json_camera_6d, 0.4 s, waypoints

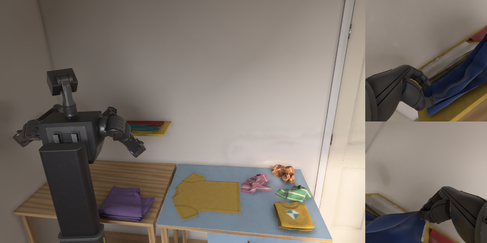R -529 -45 1919, -24 48 85, 6 -86 50, 0, tips 12 34 105, 17 42 105, 3 39 105, -11 38 102, -23 40 92. L -759 14 1972, 32 84 43, -20 51 -84, 24, tips 13 -21 104, 20 -57 105, 5 -58 105, -8 -34 56, -18 -33 50. Base. Camera 1906, -5 -93 -36
{"right": {"position": [-0.529, -0.045, 1.919], "rotation": [-0.970, -0.168, -0.175, 0.058, -0.862, 0.504], "gripper": 0.000, "thumb": [0.012, 0.034, 0.105], "index": [0.017, 0.042, 0.105], "middle": [0.003, 0.039, 0.105], "ring": [-0.011, 0.038, 0.102], "little": [-0.023, 0.040, 0.092]}, "left": {"position": [-0.759, 0.014, 1.972], "rotation": [0.926, -0.178, -0.332, -0.203, 0.508, -0.837], "gripper": 0.024, "thumb": [0.013, -0.021, 0.104], "index": [0.020, -0.057, 0.105], "middle": [0.005, -0.058, 0.105], "ring": [-0.008, -0.034, 0.056], "little": [-0.018, -0.033, 0.050]}, "base": [0.000, 0.000, 0.000]}

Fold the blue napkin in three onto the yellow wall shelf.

{"right": {"position": [-0.530, -0.044, 1.918], "rotation": [-0.970, -0.172, -0.171, 0.066, -0.866, 0.496], "gripper": 0.000, "thumb": [0.014, 0.052, 0.098], "index": [0.017, 0.032, 0.101], "middle": [0.004, 0.034, 0.102], "ring": [-0.011, 0.038, 0.102], "little": [-0.023, 0.040, 0.092]}, "left": {"position": [-0.756, 0.033, 1.980], "rotation": [0.930, -0.147, -0.336, -0.241, 0.446, -0.862], "gripper": 0.025, "thumb": [0.013, -0.020, 0.104], "index": [0.020, -0.058, 0.105], "middle": [0.005, -0.058, 0.106], "ring": [-0.008, -0.033, 0.055], "little": [-0.017, -0.033, 0.050]}, "base": [0.000, 0.000, 0.000]}
